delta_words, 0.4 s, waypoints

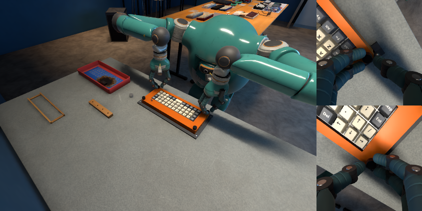R 11 454 622, -1 100 0, -100 -1 -4, 11, tips 0 -14 145, 12 14 147, -12 14 147. L 223 453 449, 0 100 0, 98 0 18, 11, tips 0 14 145, 12 -13 146, -12 -14 146. Base. Camera 501, 1 69 72, 100 -1 0

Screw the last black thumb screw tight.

R left 2 away 3 tipaway 1 ccw 54 open 4t500498500i500502500m500501500 L left 1 down 1 away 2 ccw 54 open 4t500502500i500498499m500499500 B500500500
